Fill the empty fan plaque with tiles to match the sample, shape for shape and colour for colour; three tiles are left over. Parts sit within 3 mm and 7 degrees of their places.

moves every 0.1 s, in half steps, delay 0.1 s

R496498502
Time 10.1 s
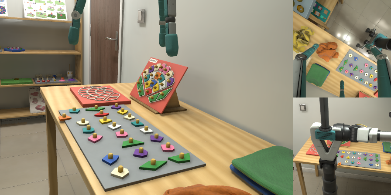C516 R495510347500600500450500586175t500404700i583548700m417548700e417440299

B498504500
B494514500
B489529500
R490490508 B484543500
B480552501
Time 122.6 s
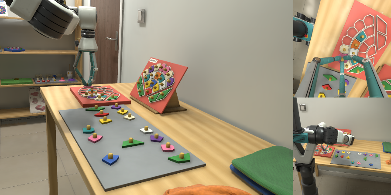C516 R436569528500600500595500530008t500491699i509505699m491506699e430501435

R463500567502550500500
R463502567502550500500
R463506567502550500500
R463510565500548498500
R465514563500544498500
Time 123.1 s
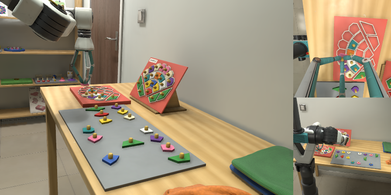C516 R429570541500600500600500495008t500491699i509505699m491506699e424504448

R473520553500534498500
R479524538500524500500
R488522520
R492518508
hold
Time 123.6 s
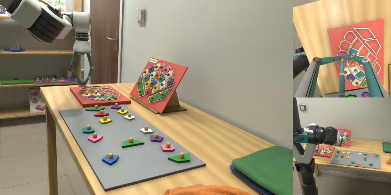C516 R425574550500600499597500475008t500491699i509505699m491506699e417506459

hold
hold
hold
R498502502
R500508504
R500516504
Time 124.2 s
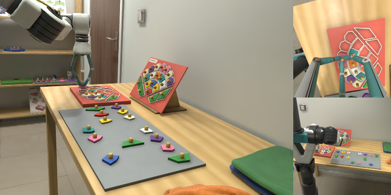C516 R425575550500600500597500475008t500491699i509505699m491506699e417506458

R500520504e498498504
R498520502
R498516502
R498514500
R498510500
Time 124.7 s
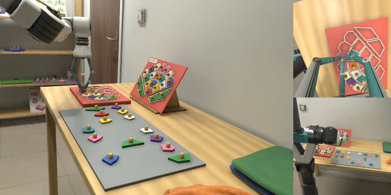C516 R425579550500600500597500475008t500491699i509505699m491506699e416507459

R498508500
hold
hold
Rt500510497m513489494
hold
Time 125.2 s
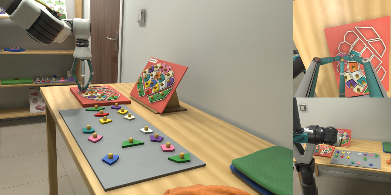C516 R425581550500600500597500475008t500491699i509505699m491506699e416507459

hold
Rt500505498i493496497m507495497
Rt500501500i500501500m500501500
Rt500499500i501501500m499501500
Rt500498500i501501500m499501500
Rt500498500i502501500m499501500
Rt500497500i502501500m498501500
Rt500494500i505502500m495503500
Rt500493500m494503500
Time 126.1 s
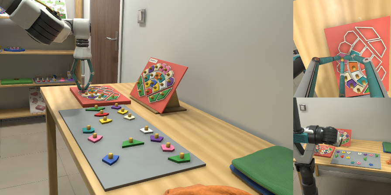C516 R425581550500600500597500475013t500488699i511507699m489507699e416507459

Rt500494500m497502500
Rt500496500
R498492500t500499500
R498480500t500502500
R498460500m501499500
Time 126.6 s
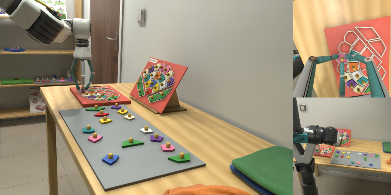C516 R425581550500600500597500475025t500480699i515509699m484509699e416507459

R498440500
R496434502
R496446502
R496464500
hold
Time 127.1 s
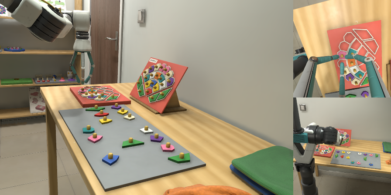C516 R425571550500600500597500475023t500482699i515509699m485509699e418505459

hold
hold
hold
B501501501
B508500511
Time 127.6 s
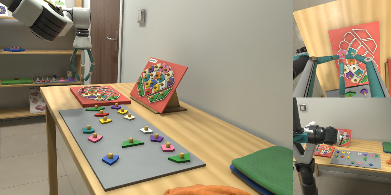C516 R425569550500600500597500475023t500482699i515509699m485509699e418504459

B520498528
B532496545
R504502504500500500500 B537496552
B535496549
B526497535
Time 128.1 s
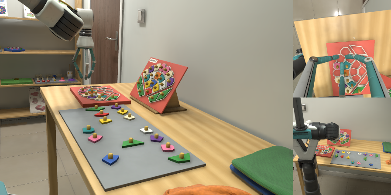C516 R425569569500600500599500488023t500482699i515509699m485509699e428504475

B512499517
hold
hold
hold
hold
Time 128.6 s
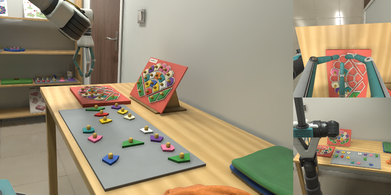C516 R423569576500600500600500492022t500482699i515509699m485509699e432504485

hold
hold
hold
hold
R504498488500494500500
R509498472500486500500
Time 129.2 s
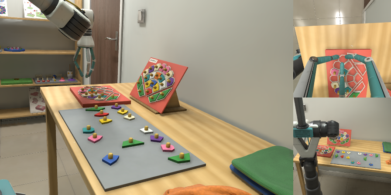C516 R424569576500600500600500492022t500482699i515509699m485509699e432504484

R521498446500474500500
R532498421500464500500
R542498397500458500500
R550498381498454500500e566498387
R553498371498454500500e565492375
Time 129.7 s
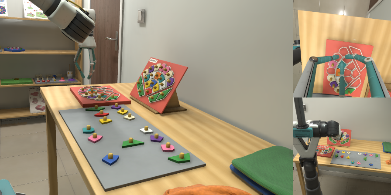C516 R428569565500600501599500510022t500482699i515509699m485509699e439506473

R555498367498452500500e561484371
R555498365498452500500e553480367
R555498365498452500500
R555498367498454500500
R555498367498454502500
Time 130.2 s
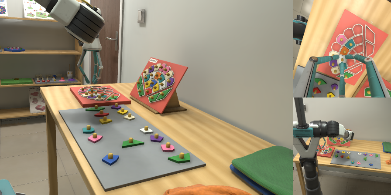C516 R440569538501600501591499542022t500482699i515509699m485509699e451503447

R555498367498454502500
R555498367498454500500
R555498365498454500500
R555498367500452500500e505440364
R555496367500452500500e499434368
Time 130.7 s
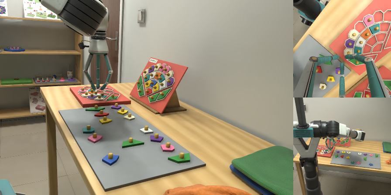C516 R452569511500600500572500569022t500482699i515509699m485509699e456496419

R555496367500452500500e491430372
R555498365498454500500e483430376
R555498365498454500500
R555498365498454500500
R555496367500452500500
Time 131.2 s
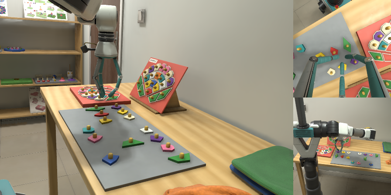C516 R464569484500600500546500589022t500482699i515509699m485509699e455482393

R555496367500452500500
R555496367500452500500
R555496367500454500500
R555496367500454500500
R555498367498454498500
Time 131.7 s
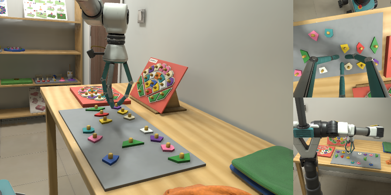C516 R476569457500600501514499599022t500482699i515509699m485508699e447468374

R557500365498454498500
R555504367498454498500
R555512369500458500500
R546522389500468500500
R534534413500478500500
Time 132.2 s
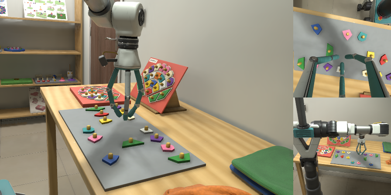C516 R488570430500600500483500598022t500482699i515509699m485508699e440455363

R519534450
R507530474
hold
hold
R498500502
